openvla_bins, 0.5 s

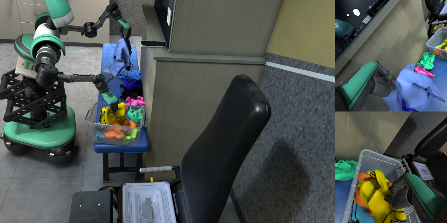R -350 -10 1811, -11 80 60, 85 39 -36, 1, tips 19 35 125, 21 52 126, 8 49 125, -12 45 120, -28 87 110. L -306 -524 2016, -10 80 59, -95 -26 19, 0, tips 15 -36 125, 21 -50 125, 5 -50 126, -13 -48 122, -27 -49 109. Base. Camera 1300, 11 -80 -59

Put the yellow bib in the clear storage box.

112 184 169 128 128 128 0 128 128 128 128 128 128 128 128 128 128 128 128 128 128 128 128 128 128 128 128 128 0 128 128 128 128 128 128 128 128 128 128 128 128 128 128 128 128 128 128
